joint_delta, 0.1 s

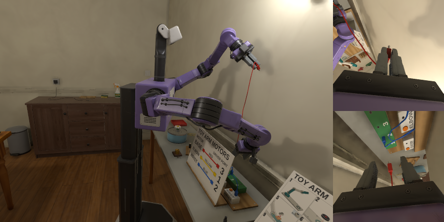R joints 103 41 56 87 121 66 82, 523 -129 971, -15 53 -84, -97 -23 3, 54. L joints 119 16 112 80 48 103 130, 544 -41 1436, 68 -34 -64, 72 20 66, 11. Torso joints 823. Base. Camera 248 -1018 1442, -13 95 -28, 99 16 6

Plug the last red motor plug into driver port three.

R495492504506500480515494 L500501500500500500500489 B500500500
